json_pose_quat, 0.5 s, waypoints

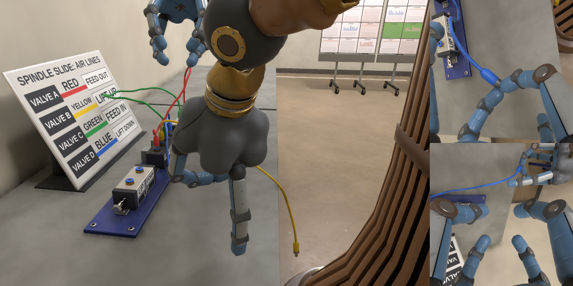R 550 173 334, -7 64 -77, 55 67 50, 60, tips 0 -40 179, 40 0 179, 0 40 179, -40 0 179. L 441 388 156, 20 -47 -86, -86 -50 7, 0, tips 0 10 163, 115 0 177, 0 -9 161, -115 0 178. Base. Camera 359 855 414, 15 -91 -38, -99 -16 0
{"right": {"position": [0.550, 0.173, 0.334], "rotation": [0.131, -0.258, -0.904, -0.316], "gripper": 0.060, "thumb": [0.000, -0.040, 0.179], "index": [0.040, 0.000, 0.179], "middle": [0.000, 0.040, 0.179], "ring": [-0.040, 0.000, 0.179]}, "left": {"position": [0.441, 0.388, 0.156], "rotation": [0.160, 0.841, -0.472, 0.210], "gripper": 0.000, "thumb": [0.000, 0.010, 0.163], "index": [0.115, 0.000, 0.177], "middle": [0.000, -0.009, 0.161], "ring": [-0.115, 0.000, 0.178]}, "base": [0.000, 0.000, 0.000]}

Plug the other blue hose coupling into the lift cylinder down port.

{"right": {"position": [0.546, 0.291, 0.330], "rotation": [0.128, -0.258, -0.903, -0.319], "gripper": 0.061}, "left": {"position": [0.503, 0.406, 0.192], "rotation": [0.237, 0.750, -0.534, 0.310], "thumb": [0.000, -0.009, 0.145], "middle": [0.000, 0.017, 0.136]}}
